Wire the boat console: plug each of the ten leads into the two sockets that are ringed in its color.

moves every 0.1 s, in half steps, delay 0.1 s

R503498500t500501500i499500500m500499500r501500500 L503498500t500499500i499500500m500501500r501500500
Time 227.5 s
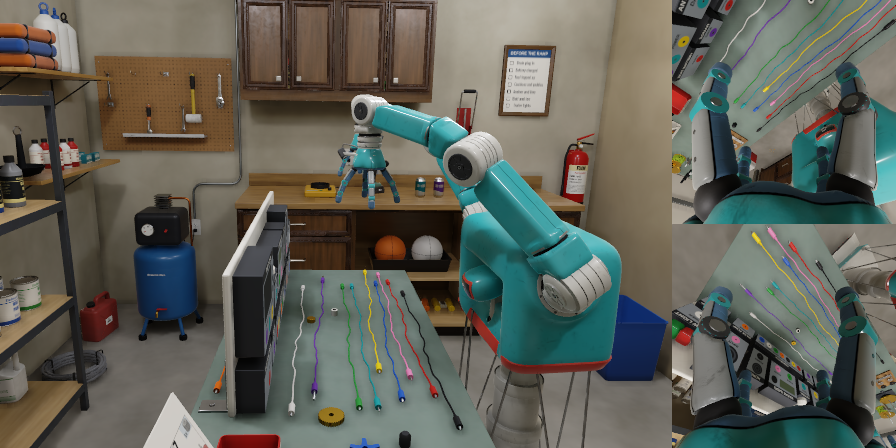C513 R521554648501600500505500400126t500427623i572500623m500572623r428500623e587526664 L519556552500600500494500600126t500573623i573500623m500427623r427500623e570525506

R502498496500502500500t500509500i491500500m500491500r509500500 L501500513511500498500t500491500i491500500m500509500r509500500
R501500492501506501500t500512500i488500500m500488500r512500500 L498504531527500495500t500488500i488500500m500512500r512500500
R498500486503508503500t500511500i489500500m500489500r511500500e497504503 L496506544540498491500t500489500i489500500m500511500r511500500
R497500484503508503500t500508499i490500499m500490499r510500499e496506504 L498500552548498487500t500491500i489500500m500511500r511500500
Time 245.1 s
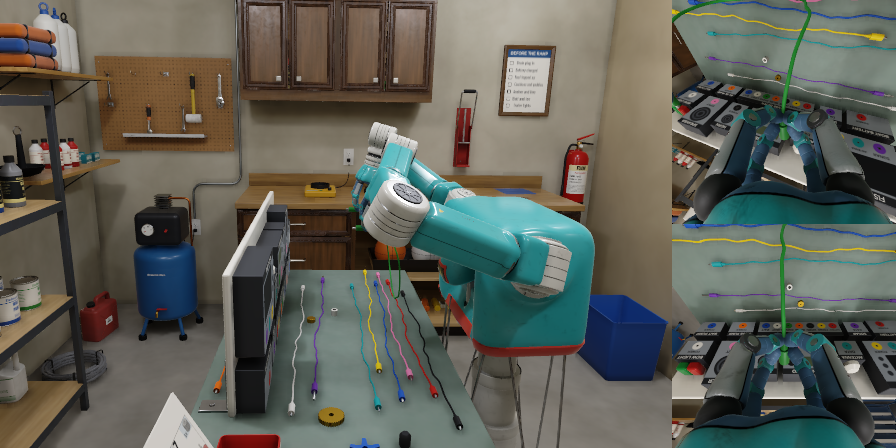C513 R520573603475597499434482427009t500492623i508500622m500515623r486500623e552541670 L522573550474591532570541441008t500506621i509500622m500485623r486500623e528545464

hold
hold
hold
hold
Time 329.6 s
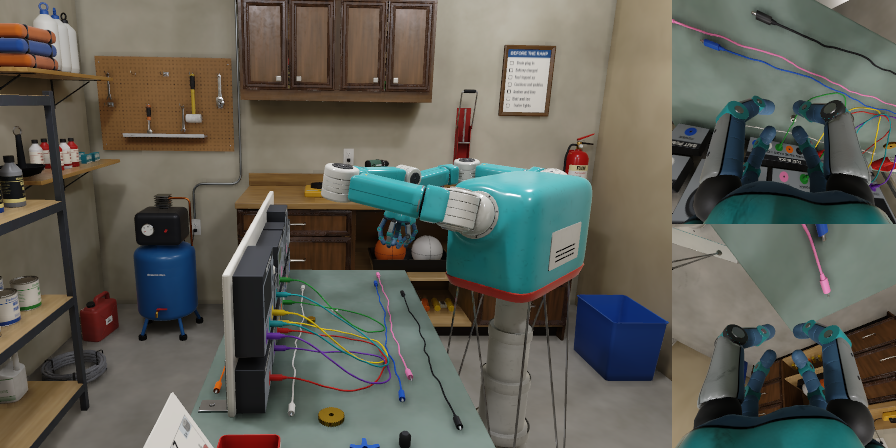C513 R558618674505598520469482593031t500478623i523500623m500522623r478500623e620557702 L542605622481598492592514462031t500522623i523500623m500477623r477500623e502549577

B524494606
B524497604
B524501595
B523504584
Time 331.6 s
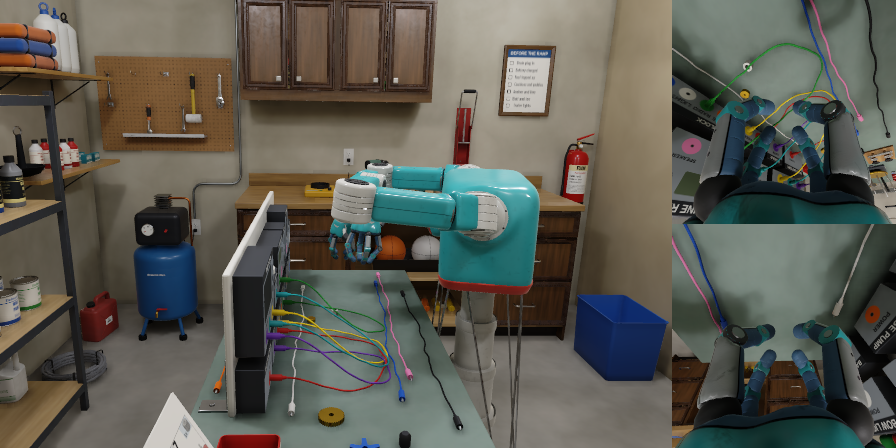C513 R506621641494598519425483564031t500478623i523500623m500522623r478500623e540562695 L519608588489598483598514515031t500522623i523500623m500477623r477500623e510552526

R506542495e500594494 L507542496e496564498
R500538497e502584493 L501538499e497556500
R499526501e502574493 L500526500e497546500
Re502556493 Le499528501
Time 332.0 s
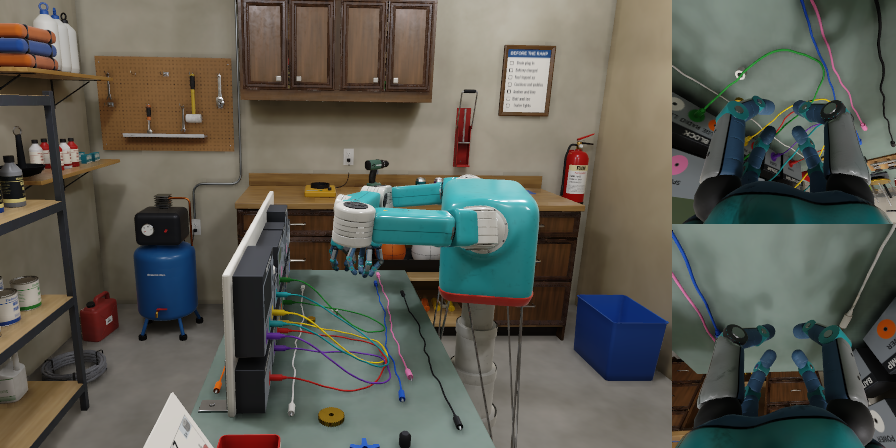C513 R506630640494598519425483564031t500478623i523500623m500522623r478500623e541581694 L520617587489598484598514515031t500522623i523500623m500477623r477500623e510565526

R506496500 L503496500
R504496502 L501496501
L500500503
hold
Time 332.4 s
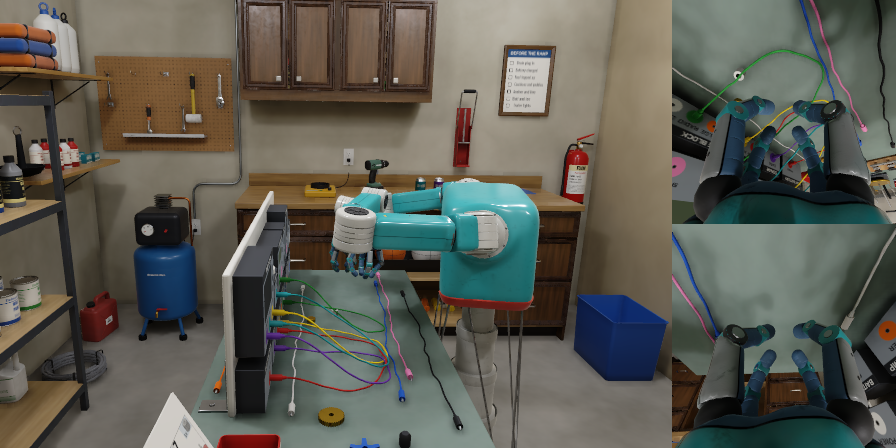C513 R507631640493598519425482564031t500478623i523500623m500522623r478500623e541589694 L520618587488598483598514516031t500522623i523500623m500477623r477500623e510568526

R499498501
R488498505e497486500
R471500510e494468500
R445504519500498500500e492458494
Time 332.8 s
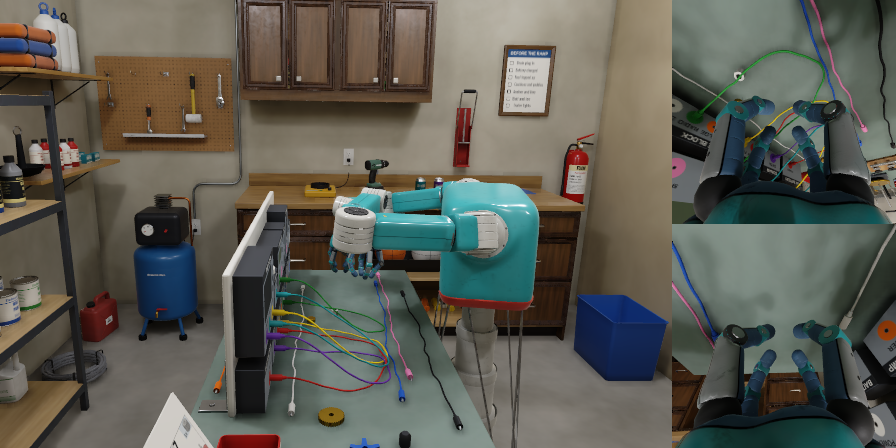C513 R504631641493598520425482564031t500478623i523500623m500522623r478500623e541587694 L520618587488598483598514516031t500522623i523500623m500477623r477500623e510569526

R423508525e493470483
R410512529500498500500e493486468
R412520530500496500500
R425524527500496500500
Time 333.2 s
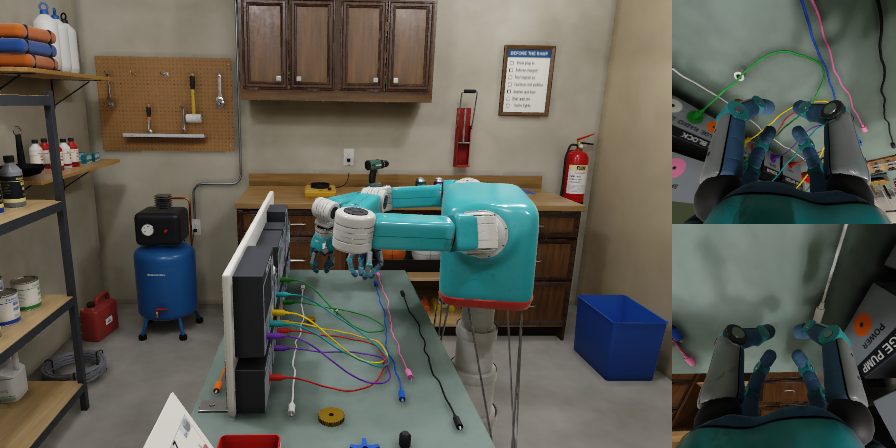C513 R487634646494598520424483562031t500478623i523500623m500522623r478500623e539581690 L520618587488598483598514516031t500522623i523500623m500477623r477500623e510569526

R444524518
R465516512
R481508506
R493504501500498500500
